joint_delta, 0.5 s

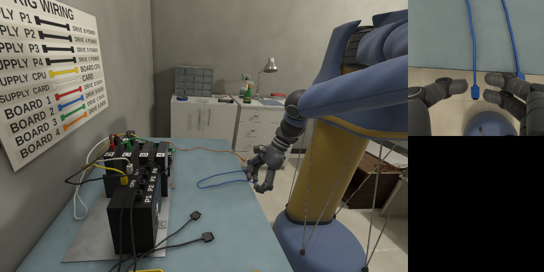R joints 95 14 124 141 49 -40 -52, 232 -640 784, 0 -34 -94, -100 -4 2, 25, tips 0 -25 159, 15 23 160, -15 23 160. Torso joints 685. Base. Camera 787 -901 1231, -91 9 -41, 7 100 7

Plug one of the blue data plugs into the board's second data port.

R480476509501478475550501t500500500i500500500m500501500 B500500500
